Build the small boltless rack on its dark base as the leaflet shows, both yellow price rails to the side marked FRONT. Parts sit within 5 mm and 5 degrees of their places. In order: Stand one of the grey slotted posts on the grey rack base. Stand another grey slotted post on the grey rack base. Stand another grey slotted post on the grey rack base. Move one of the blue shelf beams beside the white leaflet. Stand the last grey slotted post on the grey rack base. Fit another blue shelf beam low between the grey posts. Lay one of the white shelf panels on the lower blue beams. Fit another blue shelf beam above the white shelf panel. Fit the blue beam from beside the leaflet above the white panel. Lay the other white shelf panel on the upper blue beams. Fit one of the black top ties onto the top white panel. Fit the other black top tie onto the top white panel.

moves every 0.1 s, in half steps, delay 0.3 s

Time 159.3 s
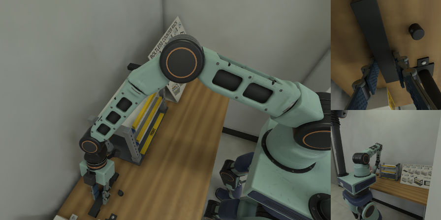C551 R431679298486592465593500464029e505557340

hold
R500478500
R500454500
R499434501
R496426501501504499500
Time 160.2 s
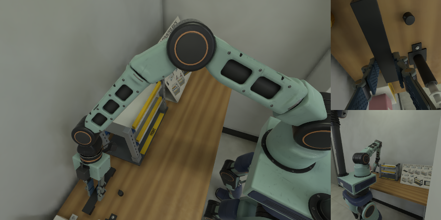C551 R430662299485593466591499458029e510545338

R498412540507556493500
R503422542508556494500
R508428544506556497500
R511430547504558499500
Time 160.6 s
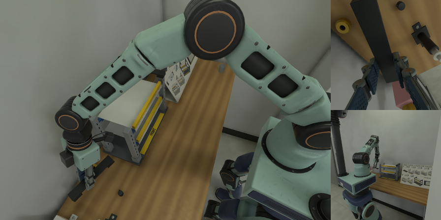C551 R428642305480595477569498428029e518531329

R515432551504558501500
R519436552504558501500
R522440558503556503500
R525442563503556506500
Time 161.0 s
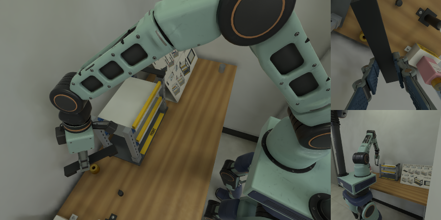C551 R430627315473596491532500405029e528520322

R529450570502554507500
R531460572500550508500
R525476569500540508500
R521492559502530507500
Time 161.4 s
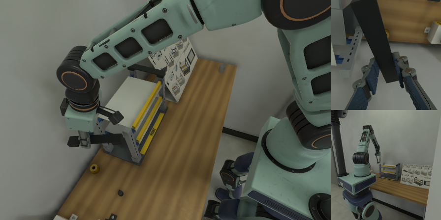C551 R436615329468595504491501400029e538512318

R515504545501520504500
R509508528500512503500
R504506515
R502502507500504500500
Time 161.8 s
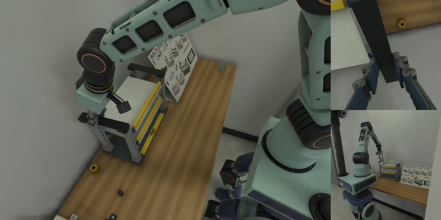C551 R440612341465593512467500405029e543509318

R500500503
hold
hold
R500502500
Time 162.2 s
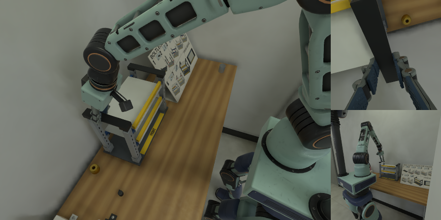C551 R441613344465593513464500407029e543509319

R500508500
R500512500
R500512500
R501510499
R501512499
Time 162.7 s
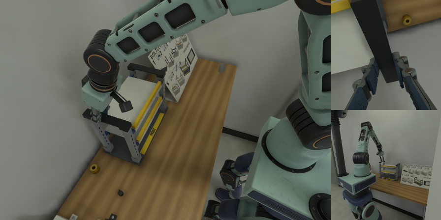C551 R441614344465593513464500407029e543510319

R500512500
R500510500
R500508500
R500508500
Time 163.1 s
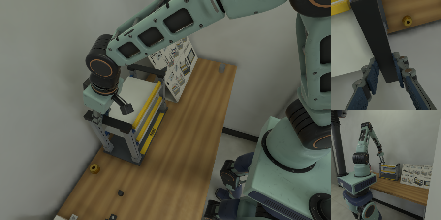C551 R441617344465593513464500407029e542510319

R500508500
R500508500
R500508500
R500506500
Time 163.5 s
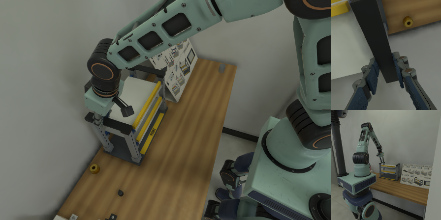C551 R441619344465593513464500407029e541511319

hold
hold
R501504501500502500517
hold
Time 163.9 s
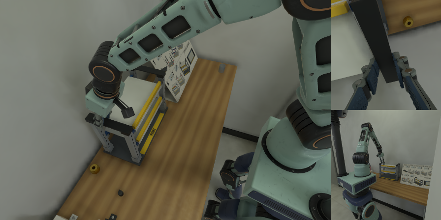C551 R441619344464592513464500407029e541511319

R500502500
hold
R500498500
R500484500
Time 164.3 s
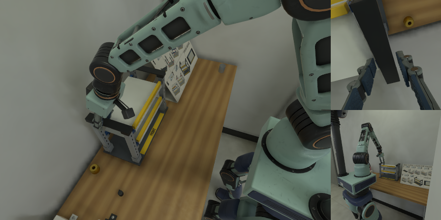C551 R441620344464592514463500407046e540511318

R500464500
R501446501
R504436504
R514430514
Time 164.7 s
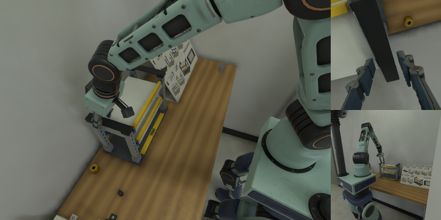C551 R441615344464592514463500407046e542510318

R526428525
R537430533
R543440536
R544454535
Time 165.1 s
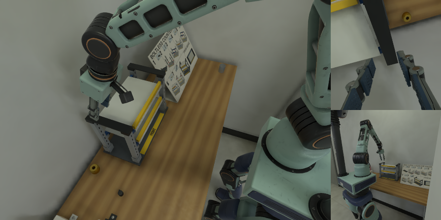C551 R444601347464592514463500407046e550506319

R542466532
R531478522
R519488515
R509496508
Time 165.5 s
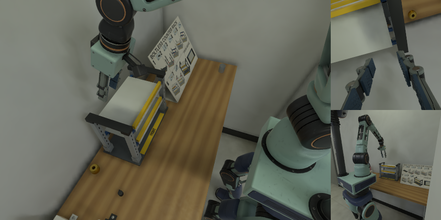C551 R454591354464592514463500407046e560502321

R504498504
R503498503
hold
R500500500
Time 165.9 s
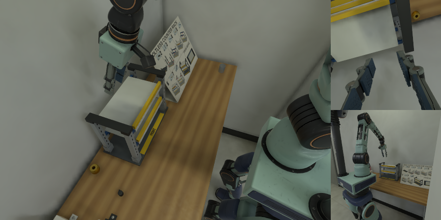C551 R457589357464592514463500407046e563501322

hold
hold
hold
hold
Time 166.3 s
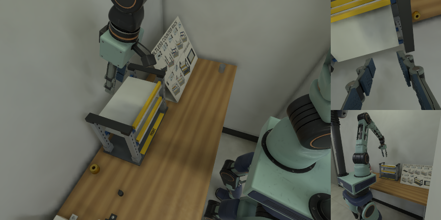C551 R457589357465592514463500407046e563501322

hold
hold
hold
hold
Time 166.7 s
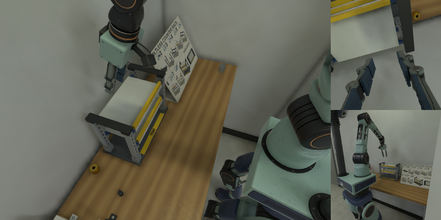C551 R457589357465592514463500407046e563501322

hold
hold
hold
hold
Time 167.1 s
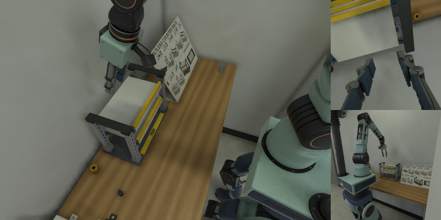C551 R457589357465592514463500407046e563501322

done
